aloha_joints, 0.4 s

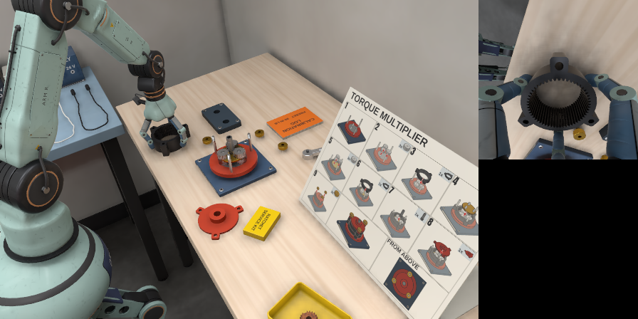R joints -33 19 118 -9 35 41, 335 234 18, 1 1 -100, 100 -1 1, 91, tips 0 -53 146, 46 27 147, -46 27 146. Torso joints 228. Base. Camera 122 -908 791, 27 74 -62, 89 -44 -14
[-0.583, 0.324, 2.054, -0.163, 0.616, 0.718, 0.64, 0.000, -0.053, 0.146, 0.046, 0.027, 0.147, -0.046, 0.027, 0.146, 0.228, 0.000, 0.000, 0.000]

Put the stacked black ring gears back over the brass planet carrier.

[-0.583, 0.305, 2.051, -0.157, 0.636, 0.714, 0.53, 0.000, -0.005, 0.129, -0.012, -0.007, 0.114, 0.012, -0.007, 0.112, 0.228, 0.000, 0.000, 0.000]
